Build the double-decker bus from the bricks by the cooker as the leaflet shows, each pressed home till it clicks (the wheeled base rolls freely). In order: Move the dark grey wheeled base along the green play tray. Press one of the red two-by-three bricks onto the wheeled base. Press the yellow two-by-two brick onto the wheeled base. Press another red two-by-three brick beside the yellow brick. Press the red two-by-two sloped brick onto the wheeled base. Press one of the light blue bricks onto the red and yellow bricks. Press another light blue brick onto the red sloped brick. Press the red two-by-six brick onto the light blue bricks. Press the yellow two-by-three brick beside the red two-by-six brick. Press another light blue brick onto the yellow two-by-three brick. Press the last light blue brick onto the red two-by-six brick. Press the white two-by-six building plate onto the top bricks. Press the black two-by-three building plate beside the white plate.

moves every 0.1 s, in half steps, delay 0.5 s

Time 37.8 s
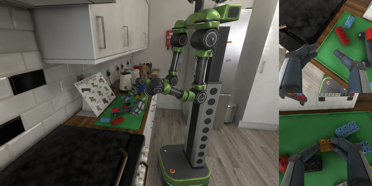C521 R463632546443578524524488596024t500481644i512521646m488522647e578593584 L487611454444578474468509594042t500531645i512471647m488471647e601593479

R496462372505458503500
R495470365505456503500
R497480366504456505500
R496488369504458505500t500520492i500483494m500480493
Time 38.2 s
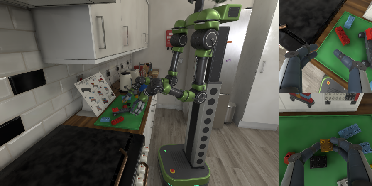C521 R463627539441578521516487598024t500480644i512520646m488522647e575592582 L487611454444578474468509594042t500531645i512471647m488471647e601593479

R498496386504462505500
R498502405503468503500
R500506432501478504500t500523491i500481493m500478492
R501506457500486503500t500518493i500485494m500481493
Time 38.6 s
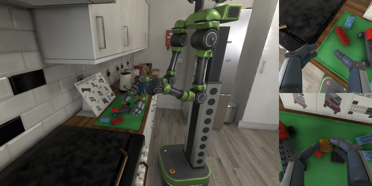C521 R462621514435576507491483598024t500480644i512520646m488522647e568590575 L487611454444578474468509594042t500531645i512471647m488471647e601593479

R503504479
R502500493500496500500
hold
hold
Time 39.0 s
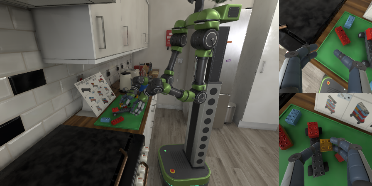C521 R461621498433574497474480595024t500480644i512520646m488522647e562587568 L487611454444578474468509594042t500531645i512471647m488471647e601593479

hold
hold
hold
hold
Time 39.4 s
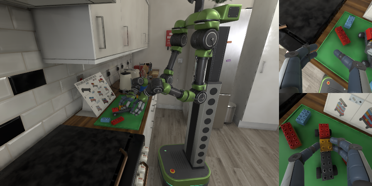C521 R461622494433574494470480593024t500480644i512520646m488522647e561586567 L487611454444578474468509594042t500531645i512471647m488471647e601593480

hold
R496500501497500497500
R493502501496500495500
R490502501495500494500
R492504499495500494500
hold
R497502500
R498502501
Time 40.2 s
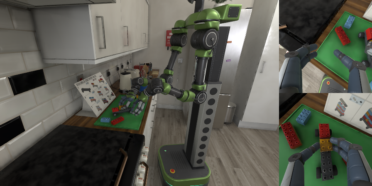C521 R460622494434575493469481593024t500480644i512520646m488522647e560586566 L487611454444578474468509594042t500531645i512471647m488471647e601593479

R500504503
R501508502
R501510502
R503514500503500500500
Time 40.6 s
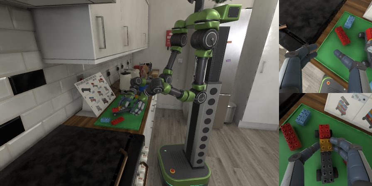C521 R459623493436576492469484594024t500480644i512520646m488522647e559586566 L487611454444578474468509594042t500531645i512471647m488471647e601593479

R504520502506500500500t500521491i500482493m500479492
R504526502t500524490i500480492m500477491
R504530502506500500500t500526488i500478491m500475490
R504528502i500477491
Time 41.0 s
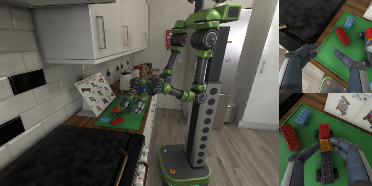C521 R459624493436576491469484594024t500480644i512520646m488522647e558585566 L487611454444578474468509594042t500531645i512471647m488471647e601593479

R505526503504500499500t500526487i500478491
R505526503
hold
hold
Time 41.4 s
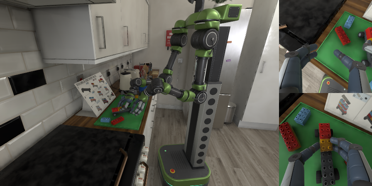C521 R458625493435575493469482593024t500480644i512521646m488522646e558585565 L487611454444578474468509594042t500531645i512471647m488471647e601593479

hold
hold
R505512506498500494500t500514495i500486496m500485496
R504502507494500492500t500501500i500498500m500498500
